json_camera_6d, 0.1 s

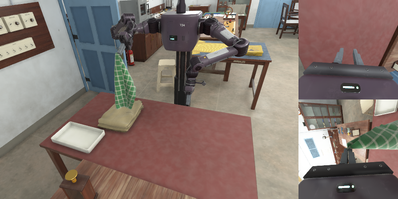R -180 -286 1083, -31 86 -41, 24 49 84, 2. L 274 19 1244, -5 96 29, -39 25 -89, 30. Base. Camera 932, -7 -83 -55
{"right": {"position": [-0.180, -0.286, 1.083], "rotation": [-0.920, -0.163, 0.356, 0.239, 0.486, 0.841], "gripper": 0.002}, "left": {"position": [0.274, 0.019, 1.244], "rotation": [0.921, 0.159, -0.355, -0.386, 0.246, -0.889], "gripper": 0.030}, "base": [0.000, 0.000, 0.000]}

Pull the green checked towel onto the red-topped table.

{"right": {"position": [-0.180, -0.287, 1.083], "rotation": [-0.920, -0.163, 0.355, 0.238, 0.487, 0.840], "gripper": 0.000}, "left": {"position": [0.274, 0.019, 1.244], "rotation": [0.921, 0.159, -0.355, -0.386, 0.246, -0.889], "gripper": 0.030}, "base": [0.000, 0.000, 0.000]}
